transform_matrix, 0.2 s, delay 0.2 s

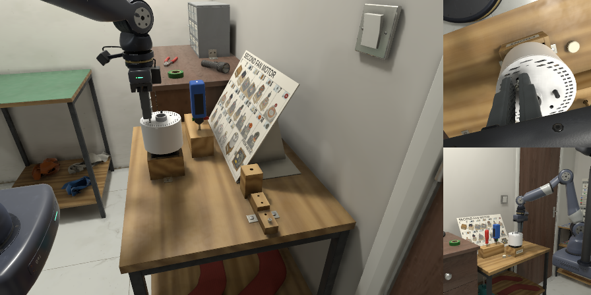R 402 233 188, 0 0 -100, 3 100 0, 8. Base. Camera 435 -463 468, 20 85 -50, 97 -23 -1
matrix: -0.999 0.034 -0.003 0.402 0.034 0.999 0.002 0.233 0.003 0.001 -1.000 0.188; gripper: 0.008
base: 0.000 0.000 0.000

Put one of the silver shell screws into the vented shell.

matrix: -0.999 0.034 -0.002 0.401 0.034 0.999 0.002 0.233 0.002 0.001 -1.000 0.181; gripper: 0.000
